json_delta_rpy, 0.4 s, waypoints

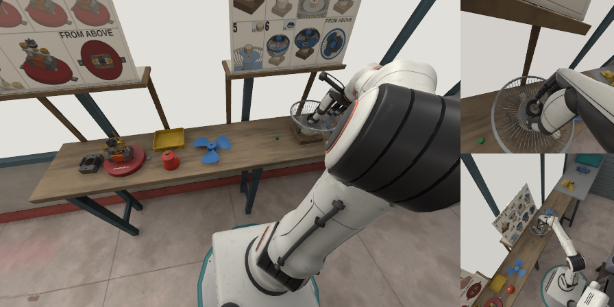R 549 -333 900, 20 22 -95, 72 -69 0, 34, tips 21 28 176, 22 105 178, 9 62 102, -14 58 89, -31 57 80. Base. Camera 16 143 1369, 62 -10 -77, -16 -99 0

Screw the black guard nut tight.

{"arm": {"position": {"x": -8.6, "y": 14.8, "z": 1.3}, "rotation": {"roll": 1.0, "pitch": 0.1, "yaw": 9.7}, "thumb": {"thumb_x": 0.1, "thumb_y": -0.2, "thumb_z": 0.0}, "index": {"index_x": 0.0, "index_y": -0.9, "index_z": -0.1}, "middle": {"middle_x": 0.0, "middle_y": -0.8, "middle_z": 3.2}, "ring": {"ring_x": 0.0, "ring_y": 0.1, "ring_z": 3.9}, "little": {"little_x": 0.1, "little_y": -0.2, "little_z": 2.8}}}
